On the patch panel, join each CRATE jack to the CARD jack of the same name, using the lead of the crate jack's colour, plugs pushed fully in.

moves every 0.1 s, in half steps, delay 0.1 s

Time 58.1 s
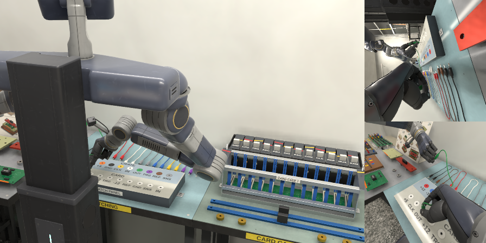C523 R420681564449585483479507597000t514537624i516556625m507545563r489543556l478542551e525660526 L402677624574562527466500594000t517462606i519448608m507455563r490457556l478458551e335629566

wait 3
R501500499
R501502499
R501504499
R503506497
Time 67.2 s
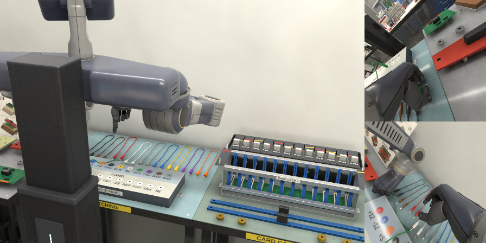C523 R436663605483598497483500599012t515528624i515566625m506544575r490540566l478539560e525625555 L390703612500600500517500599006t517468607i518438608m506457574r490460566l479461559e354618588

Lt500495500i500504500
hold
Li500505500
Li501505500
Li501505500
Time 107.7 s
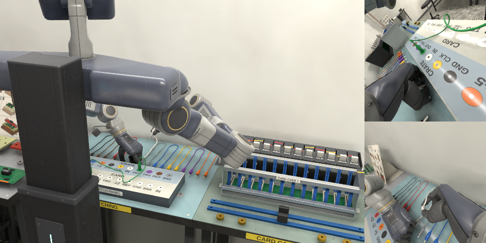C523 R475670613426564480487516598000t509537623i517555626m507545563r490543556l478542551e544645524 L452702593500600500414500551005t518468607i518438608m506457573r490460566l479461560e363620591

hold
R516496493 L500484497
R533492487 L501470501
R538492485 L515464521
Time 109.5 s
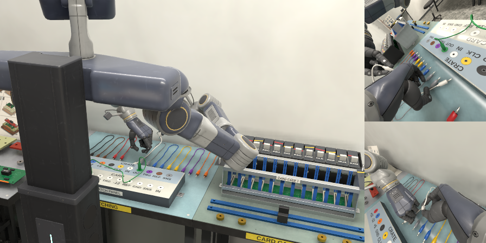C523 R483669610426564480487516598000t509537623i517555626m507545563r490543556l478542551e546646520 L460691604500600500414500551005t518468607i518438608m506457573r490460566l479461560e371615595

L461506446e458488486
L473520465
L489532483
L497538494
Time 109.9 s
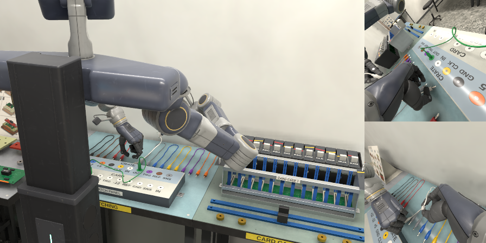C523 R483668610426564480487516598000t509537623i517555626m507545563r490543556l478542551e546646520 L452692594500600500413500550005t518468607i518438608m506457573r490460566l479461560e361614592

L500538497
L500534497
L499526499
L500516497e506508500
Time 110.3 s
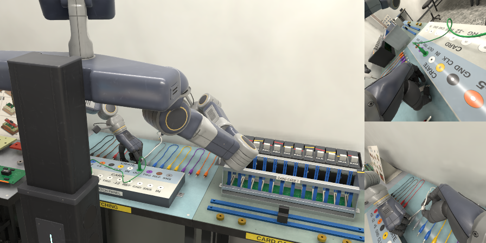C523 R483669610426564480487516598000t509537623i517555626m507545563r490543556l478542551e546646520 L452700593500600500413500550005t518468607i518438608m506457573r490460566l479461560e362619591

L501508499e504502501
Le501500501
hold
L499498499
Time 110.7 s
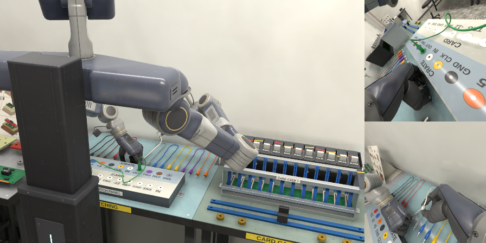C523 R483669610426564480487516598000t509537623i517555626m507545563r490543556l478542551e546646520 L452703593500600500413500550005t518468607i518438608m506457573r490460566l479461560e363621591

hold
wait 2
Lt500495500i501505500
hold
Li500505500
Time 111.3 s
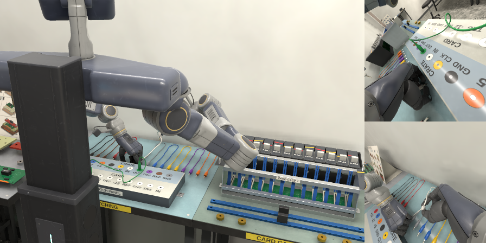C523 R483669610426564480487516598000t509537623i517555626m507545563r490543556l478542551e546646520 L452703593500600500413500550002t518466607i518440608m506457573r490460566l479461560e363620591

Li500505500m500500501
Li500505500
Lt500503500i501505500
Lt499502499i500502499
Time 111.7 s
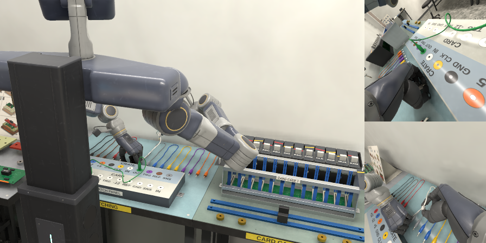C523 R483669610426564480487516598000t509537623i517555626m507545563r490543556l478542551e546646520 L452703593500600500413500550000t518463607i519445608m506457574r490460566l479461560e363620591

Lt500498498i501503498m500499499r500500498l500500499
L499500499t500493497i501505497m500500497r500500497l501500497
L499502499
L500502497m500500497r500500497
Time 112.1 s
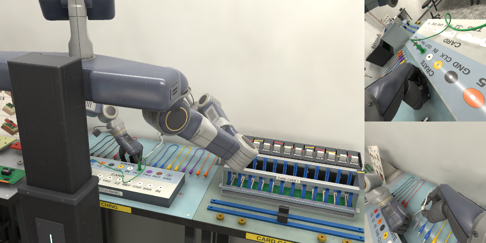C523 R483669610426564480487516598000t509537623i517555626m507545563r490543556l478542551e546646520 L452703593500600500413500550000t518462605i519448607m506457572r490460564l479461558e363621591

L500502497t500497499m500500497r500500497l501500497
Li500503499m500500497
Lm500500497r500500497l500500498
Lm500500497r500499498l500499499
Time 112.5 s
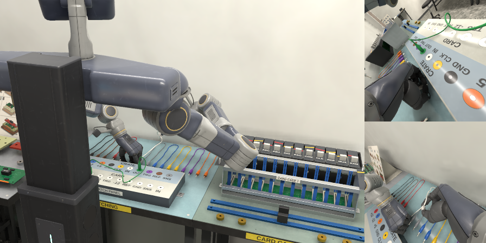C523 R483669610426564480487516598000t509537623i517555626m507545563r490543556l478542551e546646520 L452703593500600500413500550000t517462606i519449607m506457569r490460561l479461555e363621591

L500502500
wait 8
Lt501497498m500499501
hold
Li500502499
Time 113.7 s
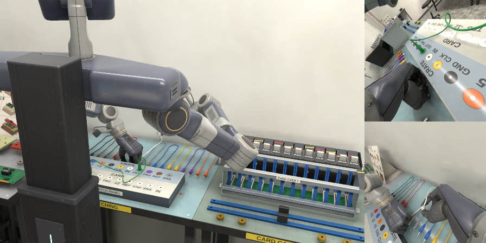C523 R483669610426564480487516598000t509537623i517555626m507545563r490543556l478542551e546646520 L452703593500600500413500550000t517462606i519449607m506457566r490459560l479460554e363621591

hold
hold
L499482499
L499462499
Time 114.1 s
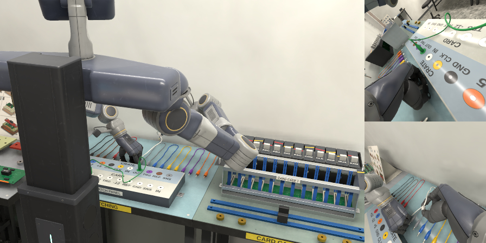C523 R483669610426564480487516598000t509537623i517555626m507545563r490543556l478542551e546646520 L452703593500600500413500550000t518462605i519449607m506456567r490459560l479460554e363621591

L497446500501500499500
L496440501503504497500e487464501
L489446508510512493500t500496498i501504498e479470496
R499496496 L483458517516520487500e476488490
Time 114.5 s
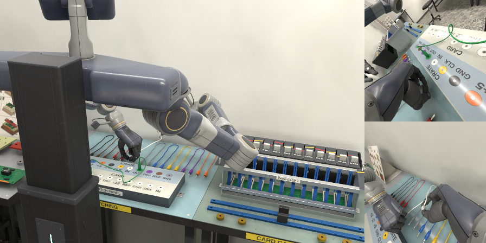C523 R483668610426564480487516598000t509537623i517555626m507545563r490543556l478542551e546646520 L452693593501600501414500551000t518462605i519448607m506456567r490459560l479460554e360615591

R492484489501498496500 L480466520518524485500t500494498i501505497m500500498r500499498l500499499
R480468477503494492500 L479472521521526485500
R465454459503492486500e521468504 L477476520520524483500t501493497i501506496m500500497r500499498l500499498
R451450442501490479500e525458509 L480480520518522482500
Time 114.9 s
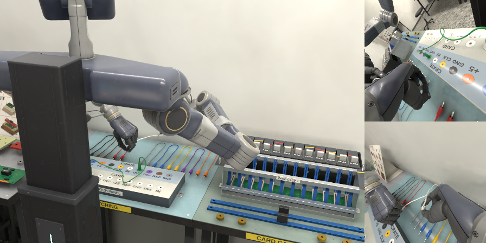C523 R481665608428566479486516598000t509537623i517555626m507545563r490543556l478542551e547644520 L448685598513598514424501565000t518462606i519448608m506456566r490458558l478459553e353613588

R439464428502486476500e518464510 L482482518520522480500m500499498r500499498l500500498
R432484421503486477500e510472513 L483486517520522480500
R430494418503486477500e504474518 L483488517518522479500
R431498419503486477500e498474530 L482490515518520476500
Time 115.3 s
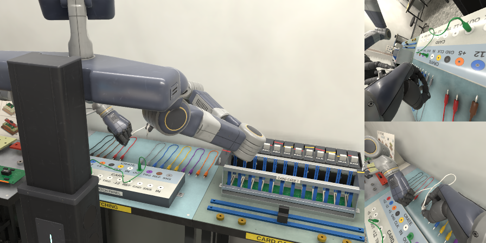C523 R469658593443578475480517597000t509537623i517555626m507545563r490543556l478542551e551637521 L445681603530592524436501577000t518462606i519448608m506455563r490457556l478459551e347618583

R437512428503488477500e491480534 L480490517517520475500
R446528438501490482500e487494530 L482492515516520476500
R468550462501494490500e489514508 L483494517514518475500
R487568484e492532486 L486498517516518473500
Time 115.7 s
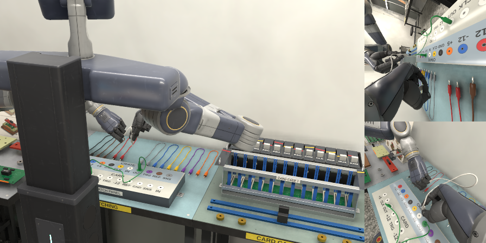C523 R457660579457586472475518595000t509537623i517555626m507545563r490543556l478542551e550633528 L442678607548583529447501585000t518462606i519448608m506455563r490457556l478459551e342625575

R499570496e492534477 L487498516514518475500
R501562499 L487498513513518476500
R501548499 L490498510510514482500
R500532497 L493498507507508487500
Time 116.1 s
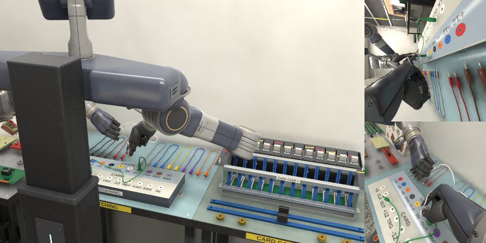C523 R454676576460587472474519595000t509537623i517555626m507545563r490543556l478542551e548639524 L439677611569566528461501592000t518462606i519448608m506455563r490457556l478459551e341634570

R501514499
L499498499501502499500
hold
hold
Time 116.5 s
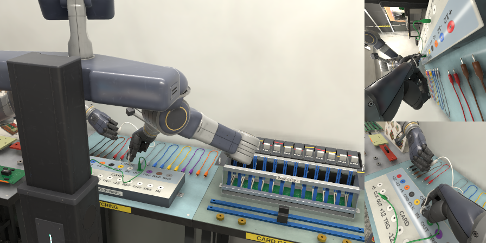C523 R454680576460587472474519595000t509537623i517555626m507545563r490543556l478542551e548642522 L438677612574561527465500594000t518462606i519448608m506455563r490457556l478459551e342636569

hold
hold
hold
R500500497
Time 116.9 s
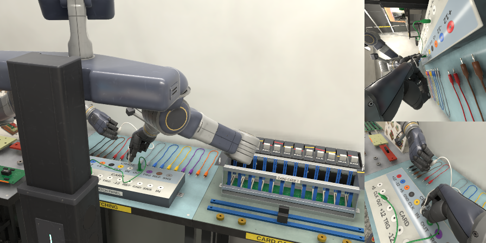C523 R454680576460587472474519595000t509537623i517555626m507545563r490543556l478542551e548642522 L438677612574561527465500594000t518462606i519448608m506455563r490457556l478459551e342636569

hold
hold
R501500499
R501502499
R501506499
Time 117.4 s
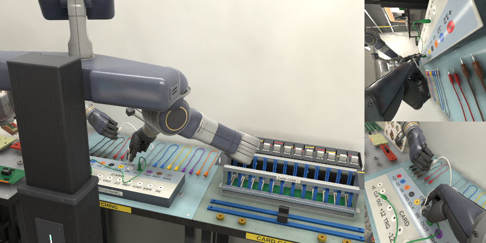C523 R454681576460587472474519595000t509537623i517555626m507545563r490543556l478542551e548642522 L438677612574561527465500594000t518462606i519448608m506455563r490457556l478459551e342636569

R500508497
R500508497
R500508497
R501508499
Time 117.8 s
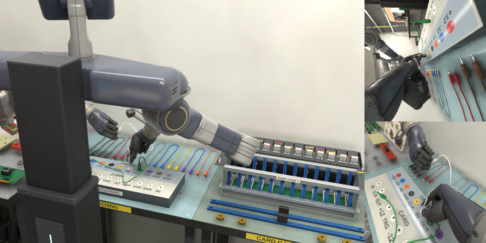C523 R454682576460587472474518595000t509537623i517555626m507545563r490543556l478542551e547642521 L438677612574561527465500594000t518462606i519448608m506455563r490457556l478459551e342636569

R501508499
hold
hold
R500510497
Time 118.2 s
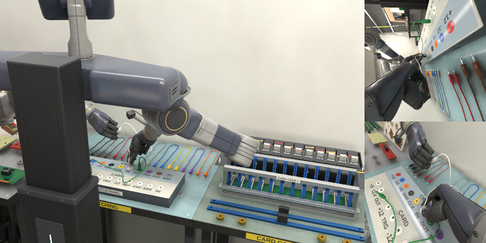C523 R454683576460587472474518595000t509537623i517555626m507545563r490543556l478542551e547643521 L438677612574561527465500594000t518462606i519448608m506455563r490457556l478459551e342636569

R500514497
R500516497t509527489i504471486
R503516497
R503516497t509526489i504473486
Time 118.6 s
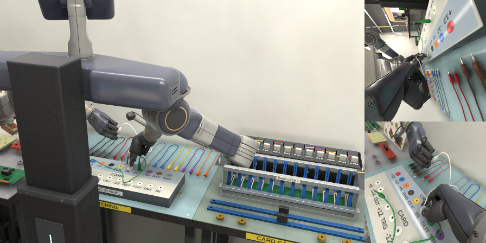C523 R454685576459587472474518595000t509537623i517554626m507545563r490543556l478542551e547644520 L438677612574561527465500594000t518462606i519448608m506455563r490457556l478459551e342636569

R500518497
R500518497
R501514496
Lt500494497i502507495l500499500
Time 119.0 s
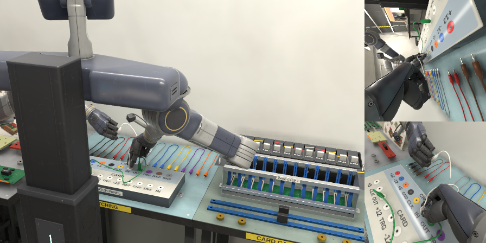C523 R454686576459587472474518595000t509535624i518553625m507545563r490543556l478542551e547644520 L438677612574561527465500594000t518462606i519448608m506455563r490457556l478459551e342636569

hold
hold
hold
Li496505497
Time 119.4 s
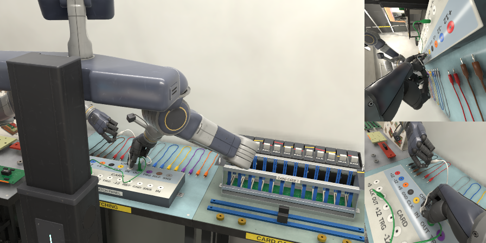C523 R454686576459587472474518595000t509536624i518553625m507545563r490543556l478542551e547645520 L438677612574561527465500594000t517462606i524450607m506455563r490457556l478458551e342636569

R501508496t509526490i504476488
R500504497t507515495i501488494m500499504r500498502l501499502
R501500499500500500500t507500499i499505499m500500507r500499505l501498505
Rt507493501i499512500m500500507r500498509
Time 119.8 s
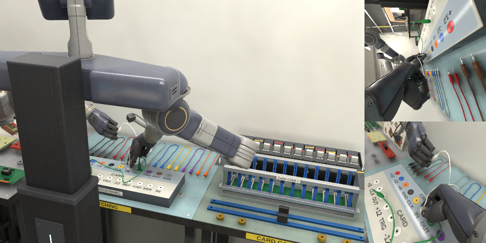C523 R454686576459587472474518595000t508535624i517553625m507545563r490543556l478541551e547644520 L438677612574561527465500594000t516462606i519448608m506455563r490457556l478458551e342636569

R503494497t507492501i499513500m500500504l500499504 Lt503493497
R504476499t506493501i499512501m500500502e508482509
R513456501t502497500i499504500m500500502r500500502l500500502
R528434503t499500500
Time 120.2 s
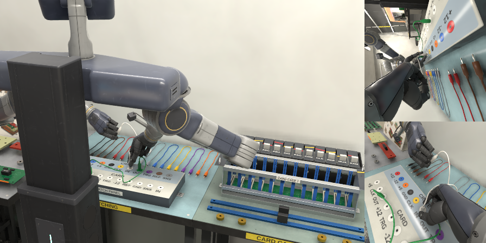C523 R455684576459587472474518595013t516528624i516566625m507545570r490540565l478540557e548643520 L438677612574561527465500594000t517462606i519448608m506455563r490457556l478458551e342636569

R538422513500500503500i500498500m500500502r500500501l500500502
R537422531499504507500
R527438555497508514500i500499500m500500502e504478516
R504468581497510523500l501500501e487500527
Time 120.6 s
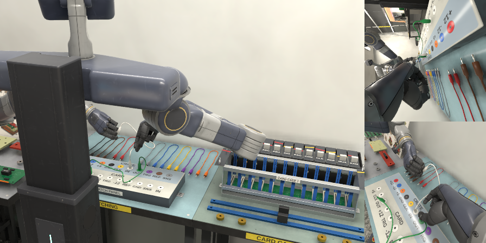C523 R462669580457586473475518595013t515528624i515566625m507545572r490541566l478539559e552636521 L438677612574561527465500594000t517462606i519448608m506455563r490457556l478458551e342636569

R484492598497514528500m500499501e469520537
R476504600496516530500e459526541
R473510595496516530500e455526539
R469518582497514525500m499500501
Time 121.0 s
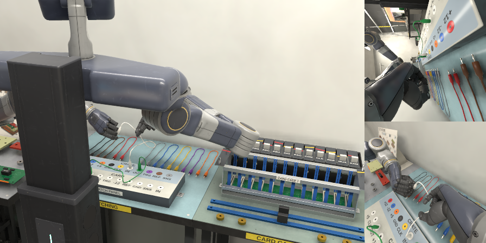C523 R460664600439575475480516597012t515528625i515566625m507544574r490540566l479539559e547638528 L438677612574561527465500594000t517462606i519448608m506455563r490457556l478458551e342636569

R462528561499512518500
R455538531500508511500
R453538507
R456520496
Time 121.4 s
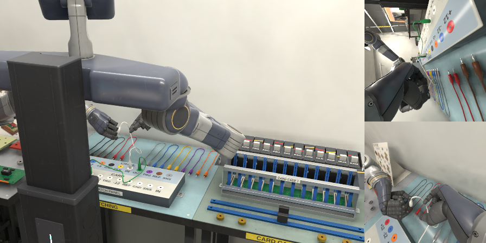C523 R451670614427564479486516598012t515528625i515566625m506544574r490541566l479539559e537643535 L438677612574561527465500594000t517462606i519448608m506455563r490457556l478458551e341636569

R460500494e487494518
R465488496
R473486496
hold
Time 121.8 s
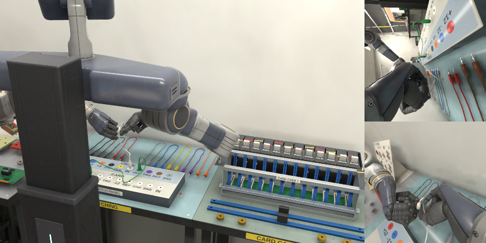C523 R442671614426564479486516598012t515528625i515566625m506544575r490541566l479539559e534643538 L438677612574561527465500594000t518462606i519448608m506455563r490457556l478458551e341636569

hold
hold
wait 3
R499496499
hold
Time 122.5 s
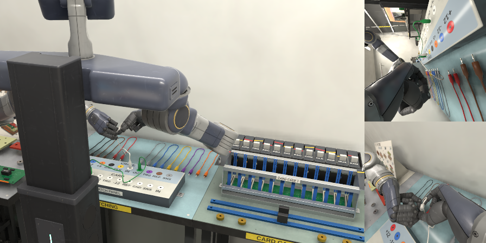C523 R440670614426564479486516598012t515528625i515566625m506544575r490541566l479539559e533643539 L438677612574561527465500594000t518462606i519448608m506455563r490457556l478458551e341636569

R499496499i499500501
hold
hold
hold
Ri500499499
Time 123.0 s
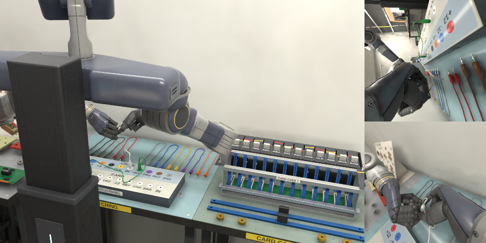C523 R440670614426564479486516598012t515528625i515565625m506544575r490541566l479539559e533643539 L438677612574561527465500594000t518462606i519448608m506455563r490457556l478458551e341636569

hold
hold
Ri500501500
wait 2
Rt500506500i500496500
hold
Ri500495500
Rt500505500i500495500
Rt501506498i501494498m500500499
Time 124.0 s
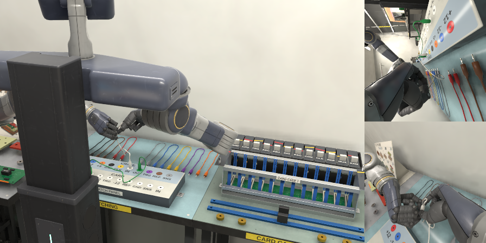C523 R440670614426564479486516598005t515533625i515561625m506544575r490541566l479539559e533643539 L438677612574561527465500594000t518462606i519448608m506455563r490457556l478458551e341636569

Rt501515495i502486495m500500497r500500497l500500498
Rt502521492i503481492
Rt502524491i504478491m500500497r500500497l501500497
Rt503524490i504478490m500500497r500500497
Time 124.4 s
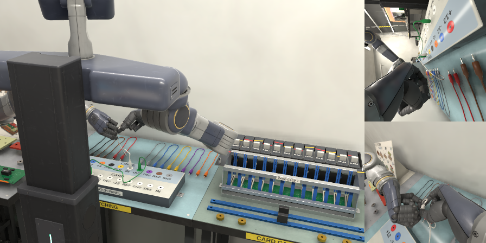C523 R440670614426564479486516598000t515536624i516557624m506544572r490540564l479540558e533643539 L438677612574561527465500594000t518462606i519448608m506455563r490457556l478458551e342636569

Rt503524490i504478490m500500497r500500497l501501498
Rt503523491i504479491m500500497l500500498
Rt503521492i502480492m500500497r500500497l500500498
Rt503520492i503482492m500500497l500500498
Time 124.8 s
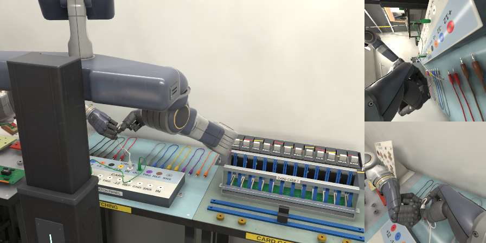C523 R440670614426564479486516598000t514537624i516557625m506544569r490540561l479540555e533643539 L438677612574561527465500594000t518462606i519448608m506455563r490457556l478458551e342636569

Rt503517494i503483494m500500497r500501497l500501498
Rt502514495i502487495m500500497l500501498
Rt502511497i502489497m500500497r500501498l500501498
Rt502509497i502491497m500500497r500501498
Rt502507498i501494498l500501499
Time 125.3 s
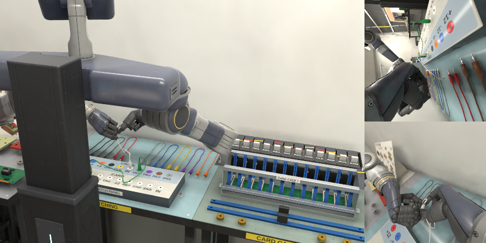C523 R440670614426564479486516598000t514537624i516557625m506545565r490541558l478541552e533643539 L438677612574561527465500594000t518462606i519448608m506455563r490457556l478458551e342636569

Rt502506498i501495498m500500501r499501500
Rt501505499i500496499m500500503r499500502l501500502
Rt502512497i502489497m500500504r500500503l501499503
Rt503520493i503481492m500500502r500500502l501499502
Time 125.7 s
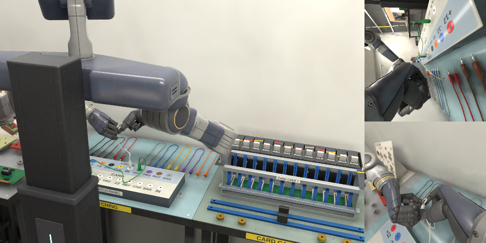C523 R440670614426564479486516598000t514536624i516558625m506544564r490542557l478542552e533643539 L438677612574561527465500594000t518462606i519448608m506455563r490457556l478458551e342636569

Rt503526489i504475488m500500499r500501499l500500499
Rt504527489i504475488
Rm500500497r500501498
Rt504526489r500501498l500500499
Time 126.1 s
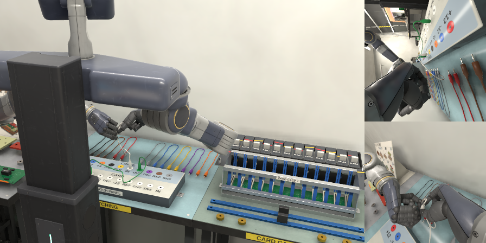C523 R440670614426564479486516598000t514537624i517556625m506544566r490542558l478541553e533643539 L438677612574561527465500594000t518462606i519448608m506455563r490457556l478458551e341636569

hold
hold
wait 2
R503498497
hold
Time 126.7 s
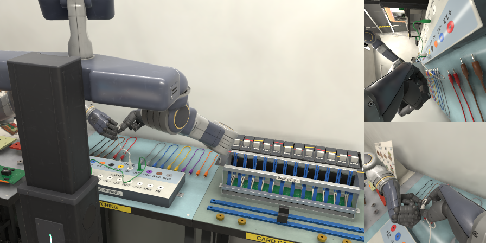C523 R440670614426564479486516598000t514537624i516556625m506544563r490543556l478541551e533643539 L438677612574561527465500594000t518462606i519448608m506455563r490457556l478458551e342636569

hold
Li502507495
Rt504529487i505473487m500501499l500501499 Lt500494497i501505496m500500501r499500501l501501501
Rt505530486i505472486 Lt500499498i500499498m500501505r500501504l500501501
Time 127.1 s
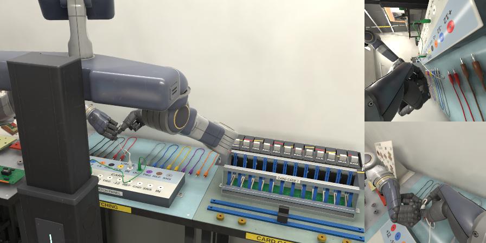C523 R440670614426564479486516598000t513537624i516556625m506545563r490543556l478541551e533643539 L438677612574561527465500594000t518462607i522448608m506455563r490457556l478458551e342636569

Lt499504500i496493499m500500506r500502509l501503505
Lt500506501i498490501m500502508l500502505
Lt500506501i498491501m500501507r500501505
Lt500503500m500500502r500500502l500500502
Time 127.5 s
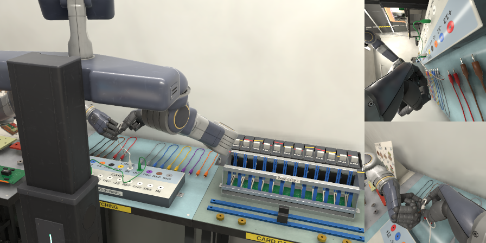C523 R440670614426564479486516598000t511538624i517556625m506545563r490543556l478542551e533643539 L438677612574561527465500594002t517466607i519441608m506456571r490459564l478461556e342636569

Lm500500502l501500502
Lr500500501
Li500501500m500500502
Ll500500502
